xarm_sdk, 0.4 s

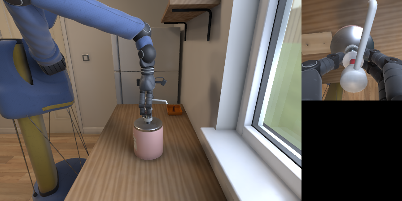R 419 -799 231, -1 0 -100, -67 -74 0, 31, tips 0 -27 176, 15 26 178, -15 27 178. Base. Camera 55 -1435 548, 48 81 -34, 86 -52 -1
arm.set_servo_cartesian([419.0, -798.9, 230.9, 179.9, 0.5, -41.9])
arm.set_gripper_position(171)
arm.move_thumb(0.0, -26.6, 175.8)
arm.move_index(15.2, 26.3, 177.7)
arm.move_middle(-15.2, 26.6, 177.7)
base.move(0.0, 0.0, 0.0)

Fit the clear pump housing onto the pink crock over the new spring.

arm.set_servo_cartesian([419.1, -799.0, 227.5, 179.6, 0.1, -59.6])
arm.set_gripper_position(87)
arm.move_thumb(0.0, 0.7, 164.4)
arm.move_index(15.2, 4.5, 169.9)
arm.move_middle(-15.2, 4.7, 169.8)
